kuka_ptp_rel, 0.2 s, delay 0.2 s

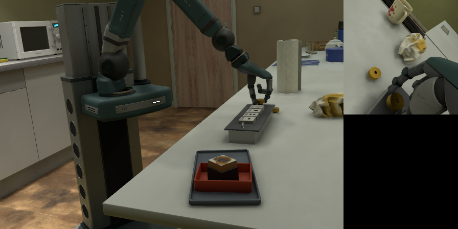R joints -39 18 122 3 0, 451 331 59, 0 0 -100, 78 62 0, 8, tips 0 32 124, 32 63 125, 6 45 69. Torso joints 470. Base. Camera 1216 -566 318, -80 55 -24, 58 81 -8

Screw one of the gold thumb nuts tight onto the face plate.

GRIP(0.0)
SET_thumb({thumb_x 2.0, thumb_y -1.8, thumb_z 0.7})
SET_index({index_x 0.2, index_y 1.1, index_z -0.3})
